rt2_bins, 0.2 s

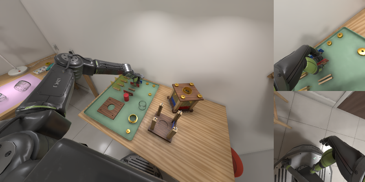R -63 -311 445, 37 52 -77, -37 -67 -64, 96, tips 15 -12 123, 21 106 124, 4 106 125, -13 107 122, -28 104 102. L 630 211 889, -1 0 -100, -99 16 1, 16, tips 15 -31 124, 24 -62 126, 6 -62 125, -10 -40 66, -21 -39 60. Base. Head 19 48. Camera 95 26 1424, 63 22 -74, 32 -95 0

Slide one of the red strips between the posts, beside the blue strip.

0 128 128 128 128 128 128 0 128 128 128 128 128 128 128 128 128 128 128 128 128 128 128 128 128 128 128 128 128 234 128 127 128 128 130 128 128 130 128 128 128 128 128 128 128 128 128 128 128 128
